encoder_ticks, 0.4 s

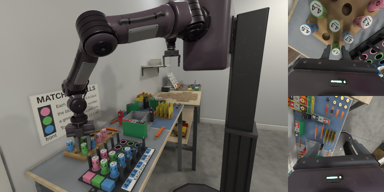R joints 161 62 -146 123 -84 28 -167, 381 -319 404, 0 0 -100, -82 -57 0, 110. L joints 71 60 -107 70 -56 2 64, 467 454 55, 0 0 -100, -62 -79 0, 35. Torso joints 857. Base. Camera -94 710 407, 59 -78 -22, -80 -59 -5
3876,2749,383,3449,1090,2372,143,110,2860,2727,835,2842,1409,2067,2774,35,857,0,0,2048

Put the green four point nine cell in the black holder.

3876,2749,383,3449,1091,2372,143,110,2861,2728,836,2842,1408,2067,2774,0,857,0,0,2048
